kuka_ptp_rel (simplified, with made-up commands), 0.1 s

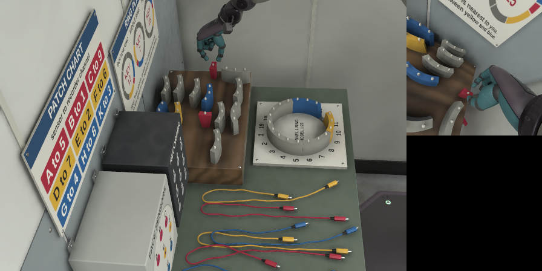R joints 31 57 22 66 -22 27 1, 721 -195 80, -5 0 -100, 99 -15 -5, 12, tips 15 27 124, 15 65 125, 7 43 74, -10 40 66, -21 39 59. Torso joints 704. Base. Camera 522 1101 1064, 13 -69 -71, -99 -12 -7

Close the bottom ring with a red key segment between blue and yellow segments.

PTP_REL {A1 -0.09, A2 0.76, A3 -0.27, A4 0.02, A5 -0.12, A6 -0.81, A7 0.03}
GRIP(9.1)
